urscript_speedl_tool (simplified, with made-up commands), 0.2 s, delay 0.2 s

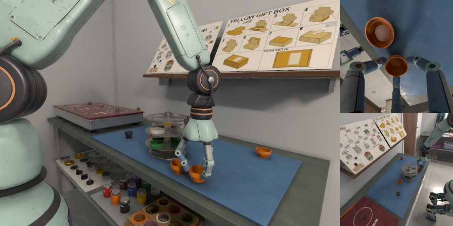R 88 242 485, 0 100 0, 98 0 -20, 48, tips 0 -32 146, 28 16 146, -28 16 146. Base. Camera 291, 0 17 99, 100 -2 0

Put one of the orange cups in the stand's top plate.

speedl(in_tool([0.092, -0.051, -0.190, 0.00, 0.00, -0.03]), a=5)
rq_move(195)
set_thumb([0.000, 0.000, 0.000])
set_index([0.000, 0.000, 0.000])
set_middle([0.000, 0.000, 0.000])
set_base([0.000, 0.000, 0.00])
